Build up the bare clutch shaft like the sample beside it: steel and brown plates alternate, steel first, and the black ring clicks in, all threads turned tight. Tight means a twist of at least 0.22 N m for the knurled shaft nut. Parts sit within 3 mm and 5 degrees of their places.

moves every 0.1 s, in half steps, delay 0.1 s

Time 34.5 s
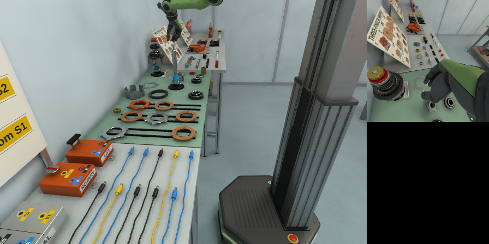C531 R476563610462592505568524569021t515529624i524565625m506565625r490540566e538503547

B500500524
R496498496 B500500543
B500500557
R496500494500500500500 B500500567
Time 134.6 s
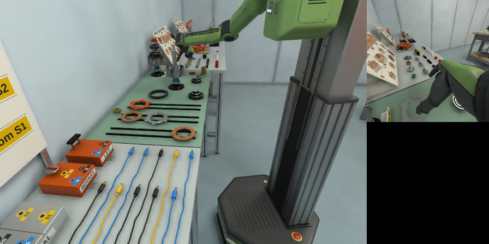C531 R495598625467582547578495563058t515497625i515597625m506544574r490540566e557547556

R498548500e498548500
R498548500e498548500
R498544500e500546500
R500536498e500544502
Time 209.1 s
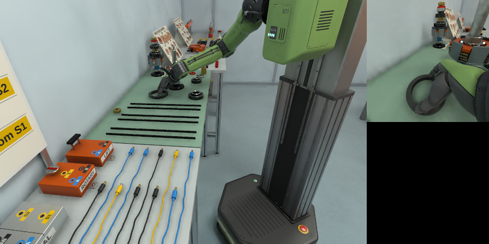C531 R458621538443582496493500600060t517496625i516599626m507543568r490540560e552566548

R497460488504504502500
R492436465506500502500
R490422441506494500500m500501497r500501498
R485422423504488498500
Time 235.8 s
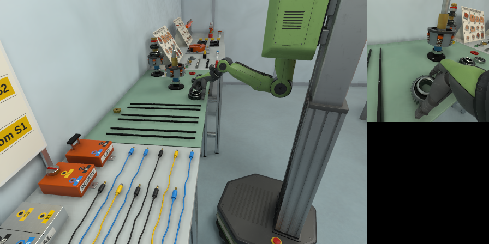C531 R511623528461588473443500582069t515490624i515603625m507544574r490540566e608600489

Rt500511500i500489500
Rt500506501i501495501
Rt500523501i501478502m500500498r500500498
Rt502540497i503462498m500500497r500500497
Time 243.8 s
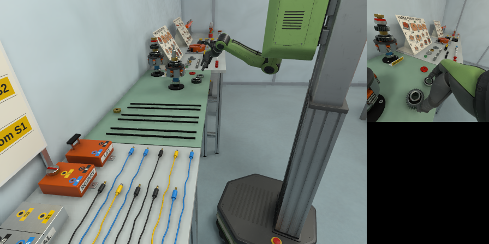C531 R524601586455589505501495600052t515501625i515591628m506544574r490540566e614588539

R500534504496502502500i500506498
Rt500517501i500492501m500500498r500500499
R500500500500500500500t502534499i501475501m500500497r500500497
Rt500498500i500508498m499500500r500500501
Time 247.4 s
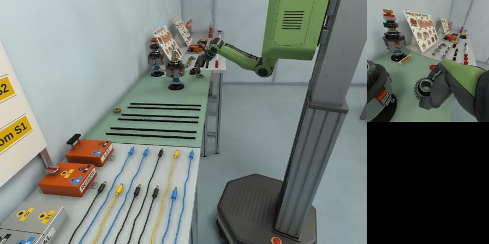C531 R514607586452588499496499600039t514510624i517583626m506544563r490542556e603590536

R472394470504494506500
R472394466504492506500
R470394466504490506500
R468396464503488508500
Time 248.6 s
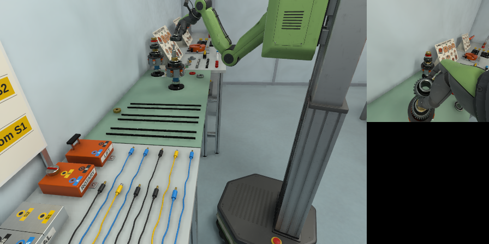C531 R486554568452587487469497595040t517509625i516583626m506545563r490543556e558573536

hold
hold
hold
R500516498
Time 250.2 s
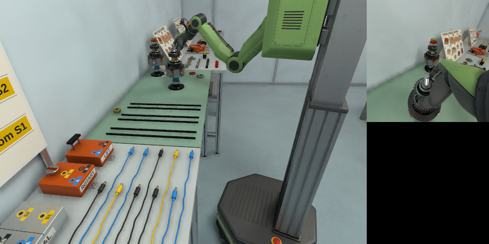C531 R483575568456588484466501594040t517509625i516583626m506545563r490543556e565582530

Rt500499500i501501500
Rt500498500i501502500
Rt500497500i501503500
Rt500496500i500503500
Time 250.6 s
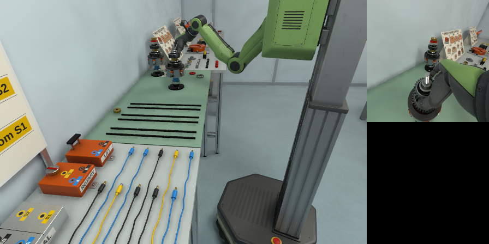C531 R483576568455588484466500594044t517507625i516586625m506545563r490543556e565582530

Rt499491499i500510500m500499505r500498504
Rt498493500i499507500m500499506r500499505
Rt498496500i499504500m500500506r500499505
Rt499500500m500500506r500499506
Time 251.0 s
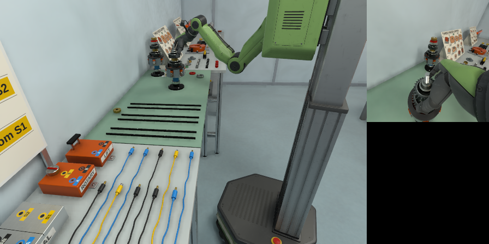C531 R483577568455588484466500594055t516499624i516594625m506544567r490541560e565582530

Rm500500506r500499505
Rt500501500
hold
Rr500500501
hold
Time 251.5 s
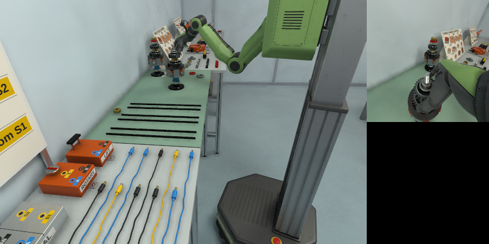C531 R483577568455588483466501594054t515500624i515594625m506544574r490540565e565582530

R502496500
R512478503500502500500
R525458510502506500500
R547448517502512500500
R565450522502518498500t500505500i500496500
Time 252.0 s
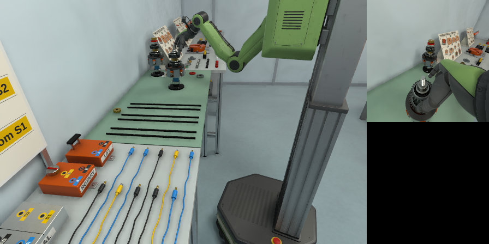C531 R485572569455588485468500595054t515500624i515594625m506544574r490540566e565581532

R578478537504524498500i500495500
R583512549506528498500t500505500i500495500
R587540556508528499500t500503500i500497500
R587550556508526499500t501515500i501485500m500500498r500500498
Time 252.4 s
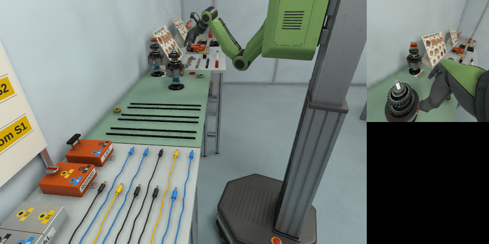C531 R502569577454589496486497599047t515505624i515589625m506544574r490540566e574581539

R583556555508526499500t500506500i500494500m500499500r500500499
R580560557508524499500t500499500i500501500m500500501r500500501
R574566557506524498500r500500501
R570572557504524500500
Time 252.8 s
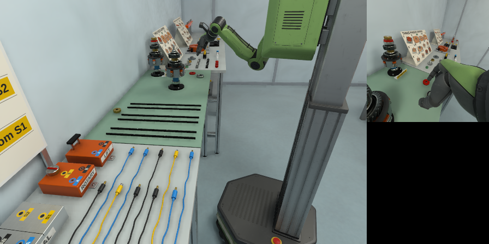C531 R519581589455589510504491600039t515510624i515584626m506544574r490540566e597584546

R560580558500524502500
R552584558496522502500
R543590555494522504500
R533590550492520503500
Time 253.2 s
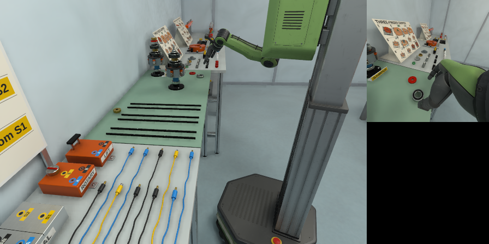C531 R530595600456589516518492598043t515507624i515586626m506544575r490540566e614582548

R518576537492514503500
R502556524494506502500
R497528512496502502500
hold
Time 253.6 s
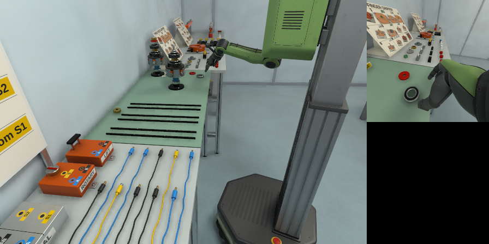C531 R534612608456588515528498596043t515507624i515586626m506544575r490540566e616583547

hold
hold
R480514505500492500500
R457530507498486500500
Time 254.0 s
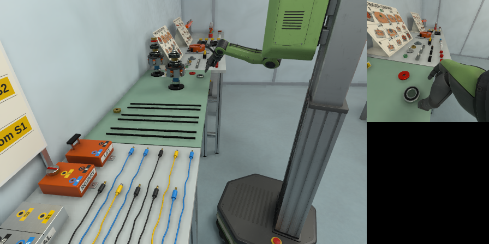C531 R534612608455588515528498596043t515507624i515586626m506544575r490540566e616583547

R449542509498484500500
R453542507498486500500
R470536504498490502500
R484526503500494502500
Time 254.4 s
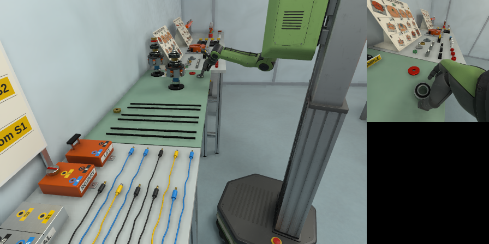C531 R524621610454589508517500598043t515507624i515586626m506544575r490540566e608585544

R494514502
hold
R500500500500500500500
hold
hold
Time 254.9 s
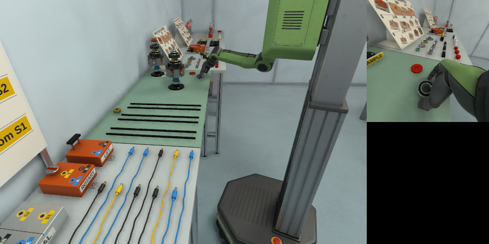C531 R523623610453588507516500599043t515507624i515586626m506544575r490540566e605586543

hold
Rt500509500i500492500
Rt500513500i500489500
Rt500512500i500489500
Rt500505500i500488500
Rt500502499i500495499m500500499
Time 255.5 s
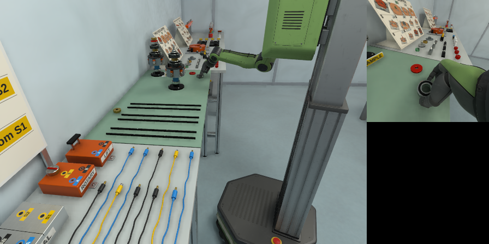C531 R523623610453588507516500599032t515515625i515579626m506544575r490540566e606586543

Rt501510499i501488498m500500497r500500498
Rt501520497i502483496r500500497
R500500498t501521496i502482496m500500497
Rt501523496i502480496m500500497r500500497
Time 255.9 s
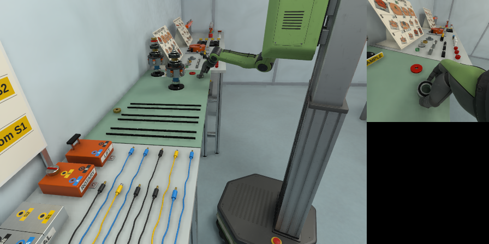C531 R523623610454588507516500599031t515514625i515576625m506544572r490540564e606586544

Rm500500497r500500497
Ri502479496m500500497
Rm500500497r500500497
hold
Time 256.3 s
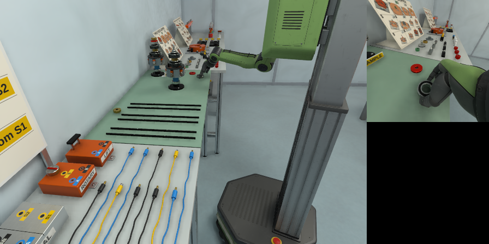C531 R523623610453588507516500599030t515515624i515576625m506544568r490540561e606586543

R500488500m500500497r500501497
R500468498500504500500
R492440493502504500500m500500497r500501498
R483416487
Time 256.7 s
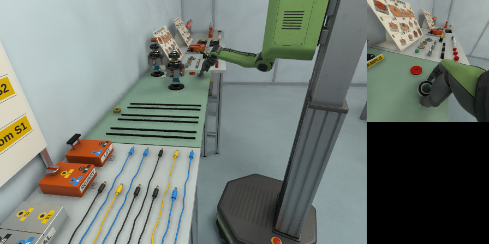C531 R523619610454588508517500598030t515515624i515577625m506544565r490541557e606586544

R473404476504498500500
R468400470504494500500m500501499r500501499
R464404462504490500500
R461406457504488500500
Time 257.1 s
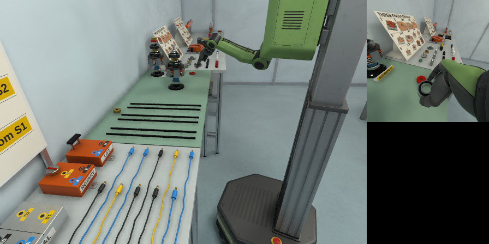C531 R518600605453588510515497599030t515516624i515576625m506545563r490542556e602584546

R459408455504484500500
R457408453504482500500
R457410449506480500500
R459412445506478500500
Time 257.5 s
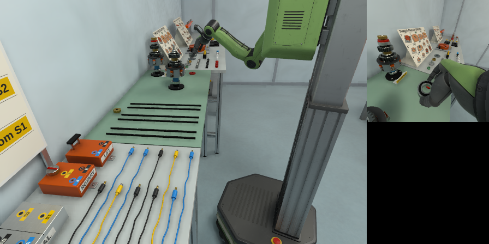C531 R509581596452588507504494600030t515515624i515576625m506545563r490542556e592582547

R458414443506476500500
R458416441506474500500
R456420441506472500500
R452422437504472500500
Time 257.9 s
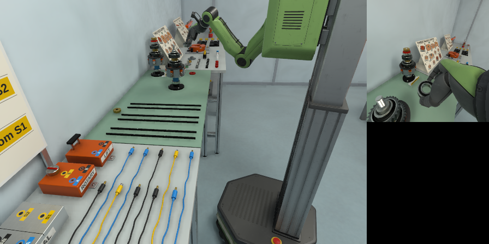C531 R502566586451587503489490599030t515515624i515576625m506545563r490542556e578580545

R442440436498472498500
R430466437490476497500
R431494449484482495500
R446514466484490495500
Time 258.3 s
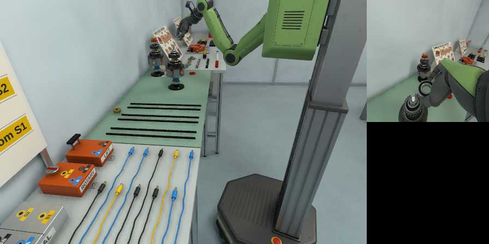C531 R489554572453588491469493595030t515515624i515576625m506545563r490542556e562574539

R469518482488498495500
R488512493492500497500
hold
R500498498
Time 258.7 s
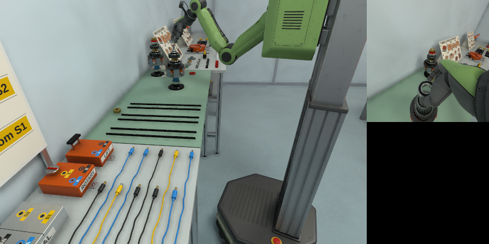C531 R483557568456588484466501594030t515515624i515576625m506545563r490542556e555572535

hold
hold
R500518500
R500538500
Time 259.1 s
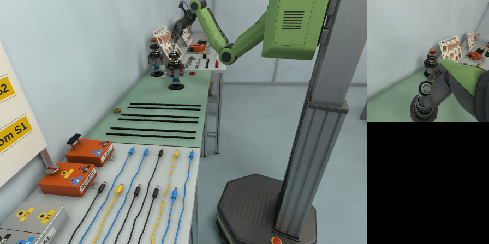C531 R483556568456588484466501594030t515515624i515576625m506545563r490542556e555572535

R500544498
R500536498
R500530498
R500526500
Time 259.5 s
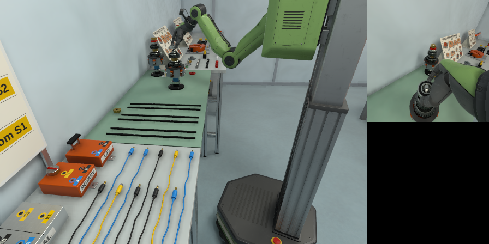C531 R483565568456588483466501594030t515515624i515576625m506545563r490542556e559576533

R500522500
R500518500t501516497i502484497
Rt500505499i500494499
Rt500499500i500501500
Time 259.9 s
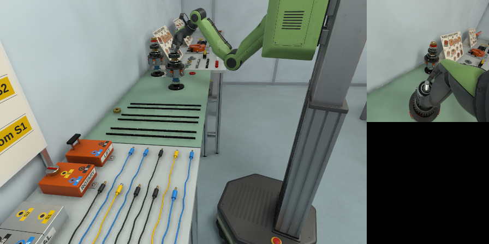C531 R483569568456588483466501594031t515515624i515577625m506545563r490542556e561579532

R500502500t500498500i500502500
Rt500497500i500503500
Rt500496500i500504500
Rt500494500i500507500m500499505r500499504
Rt500496500i500505500m500500506r500499505
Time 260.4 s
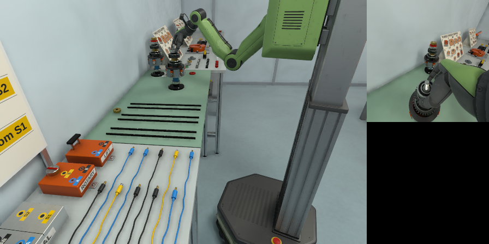C531 R483569568456588483466501594035t515513624i515580625m506545563r490542556e562579532

Rm500500506r500500506
Rm500500506r500499506
Rm500499505r500499505
Rm500499504
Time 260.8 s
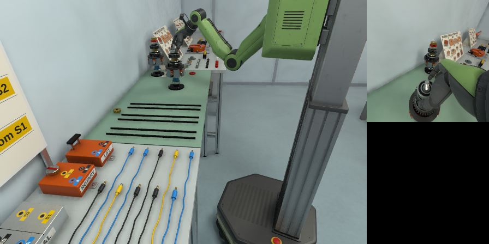C531 R483569568456588483466501594042t515508624i515585625m506545570r490542562e562579532

hold
hold
R512480503502502500500
R528458508502506500500
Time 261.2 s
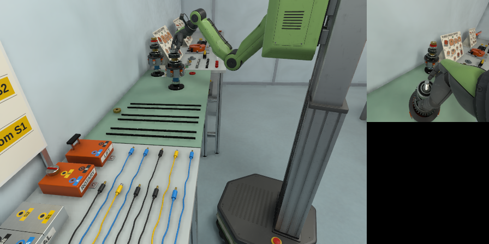C531 R483569568456588483466501594042t515508624i515585625m506544574r490541566e562579532

R547444515502514500500
R563450522502518498500t500504500i500496500
R572478541506522496500t500512500i500488500
R574514557508522495500
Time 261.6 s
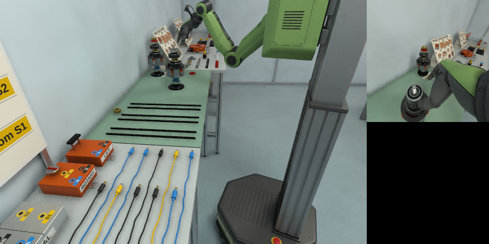C531 R493559572455589490476499597039t515510624i515583625m506544574r490541566e563576537

R572542569510522495500t501503500i501497500
R565552574512522495500t501509499i501491499m500500498r500500498
R559558576512520495500t500502500i500498500m500500501r500500501
R553562580510520495500t500499500i500499500m500500501
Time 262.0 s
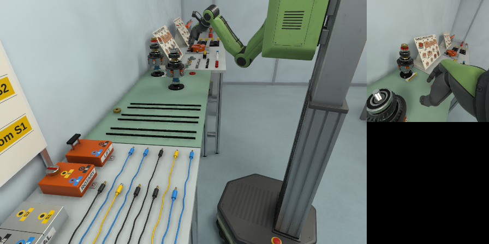C531 R507568586457590504491492599023t515520624i515572625m506544573r490541565e578579545

R547564581508520497500t500499500i500502500
R541566583506520498500i500501500
R537570583502520502500
R533574582500520504500
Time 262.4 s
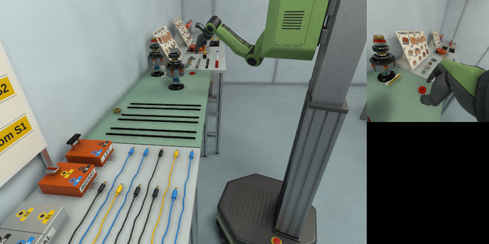C531 R517581603460591513505487599024t515520624i515573625m506544574r490541566e594580551

R529578580498520506500
R523580578493520508500
R517586571491522509500
R510586563489520509500
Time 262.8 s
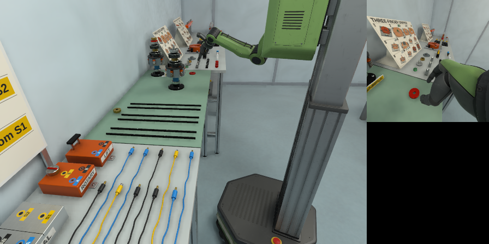C531 R522598620459590516519491598023t515520624i515573625m506544574r490541566e600579553

R501574544490514507500
R492552526494506506500
R491526511498502504500
hold
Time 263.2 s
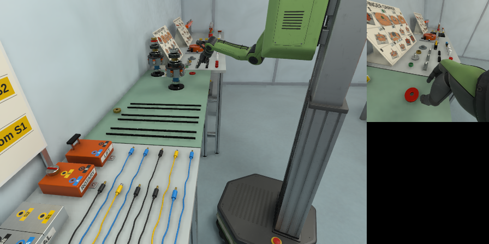C531 R521612628456588514527499596023t515520624i515573625m506544574r490541566e596578553

hold
hold
R480514505500494500500
R459528507498488500500
R449540509498486500500
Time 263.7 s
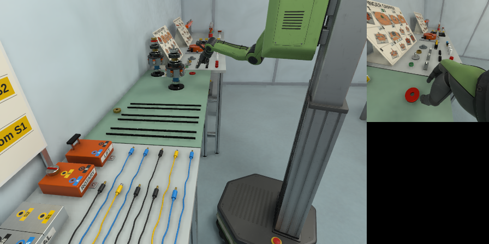C531 R521612628455588514527499596023t515520624i515573625m506544574r490541566e594578552

R455542507498486500500
R470538504500490502500
R484526503500494502500
R496514502
